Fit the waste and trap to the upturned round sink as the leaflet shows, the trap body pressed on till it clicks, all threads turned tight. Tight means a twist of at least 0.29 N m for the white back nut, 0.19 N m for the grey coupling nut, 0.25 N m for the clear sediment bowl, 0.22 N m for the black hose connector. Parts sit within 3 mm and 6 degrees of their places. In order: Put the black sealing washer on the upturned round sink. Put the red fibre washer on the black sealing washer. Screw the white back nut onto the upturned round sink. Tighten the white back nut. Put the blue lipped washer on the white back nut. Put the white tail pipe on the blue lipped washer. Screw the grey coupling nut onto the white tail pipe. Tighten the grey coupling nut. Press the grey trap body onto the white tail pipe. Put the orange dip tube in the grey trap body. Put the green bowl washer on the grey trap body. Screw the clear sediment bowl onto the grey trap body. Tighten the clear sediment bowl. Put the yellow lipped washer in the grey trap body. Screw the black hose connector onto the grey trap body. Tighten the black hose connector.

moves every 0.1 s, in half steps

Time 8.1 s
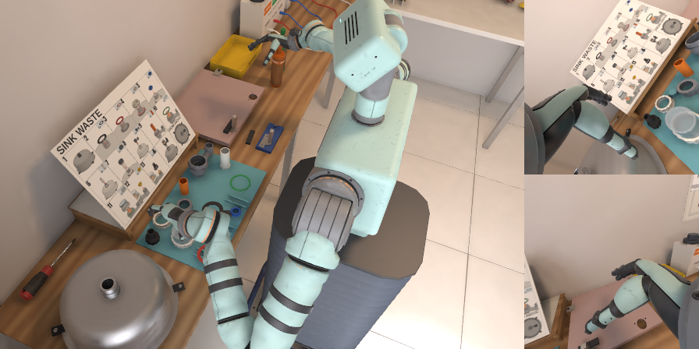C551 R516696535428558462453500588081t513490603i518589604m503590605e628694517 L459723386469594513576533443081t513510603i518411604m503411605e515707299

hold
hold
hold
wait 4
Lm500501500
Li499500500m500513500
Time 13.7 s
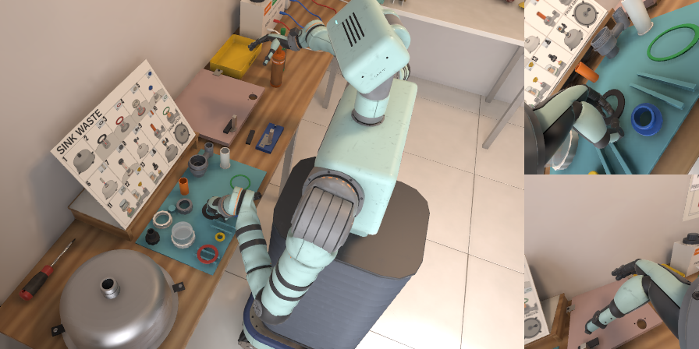C551 R516696536428558462453500588081t513490603i518589604m503590605e628694517 L488770423500600500580500440002t515473590i515452591m505463562e526732337

L502492498t500496499i500504499m500500497
L502486498m500500497
L500482498
L500478498t501496498i501504498m500500497
L502474498
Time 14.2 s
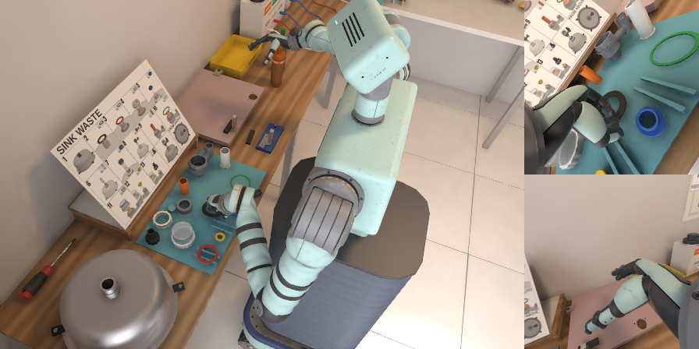C551 R516696536428558462453500588081t513490603i518589604m503590605e628694517 L488766423500600500580500440002t514472591i515452592m505463558e526732338

L502476498
L500484498m500500498
hold
hold
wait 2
L468488500500504500500
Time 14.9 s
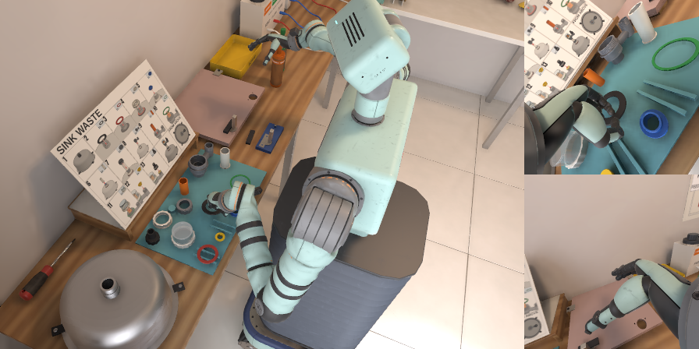C551 R516696536428558462453500588081t513490603i518589604m503590605e628694517 L488763423500600500580500440002t515472590i516452592m505463555e527733339

L434478503500508500500
L416478504500510500500
L412484505500510500500e426472504
L432504503502508500500
L460524500
